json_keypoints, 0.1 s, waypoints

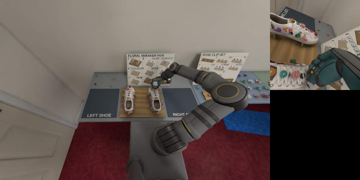R 437 -5 939, -28 0 -96, 47 87 -14, 10, tips 13 27 104, 20 50 105, 5 50 105. Base. Head 0 56. Camera 11 158 1536, 56 0 -83, 0 -100 0
{"arm": {"points": [470.8, -4.7, 1054.0, 429.4, -18.0, 941.1, 443.7, 8.2, 936.8], "thumb": [12.9, 27.1, 104.1], "index": [20.2, 49.7, 105.4], "middle": [4.9, 50.0, 104.6]}, "base": [0.0, 0.0, 0.000], "head": [0.000, 0.978]}

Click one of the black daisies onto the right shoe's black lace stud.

{"arm": {"points": [470.6, -4.6, 1053.5, 431.7, -13.5, 939.8, 441.2, 3.8, 937.0], "thumb": [13.8, 36.0, 101.4], "index": [19.2, 45.1, 104.1], "middle": [4.8, 46.3, 103.0]}, "base": [0.0, -0.7, 0.000], "head": [-0.009, 0.973]}
